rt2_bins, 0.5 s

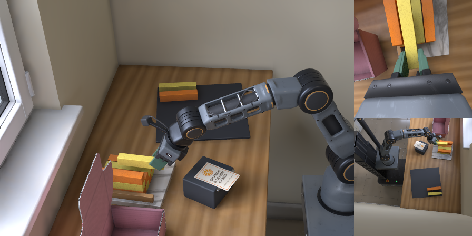R 628 107 132, 56 -8 -83, -13 -99 1, 24. Camera 388 1377 1292, 11 -78 -61, -99 -9 -6

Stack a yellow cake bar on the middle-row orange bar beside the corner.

0 136 133 104 128 128 128 192
